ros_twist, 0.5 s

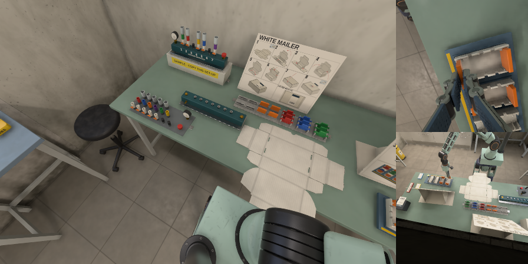R 323 -484 87, -1 0 -100, 100 -5 -1, 7. Base. Camera -21 168 701, 45 25 -86, 48 -88 0

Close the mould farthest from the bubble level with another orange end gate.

twist: {linear: {x: 0.001, y: -0.004, z: -0.028}, angular: {x: 0.00, y: 0.00, z: 0.00}}
gripper: {position: 0.000}
cmd_vel: {linear: {x: 0.000, y: 0.000}, angular: {z: 0.000}}
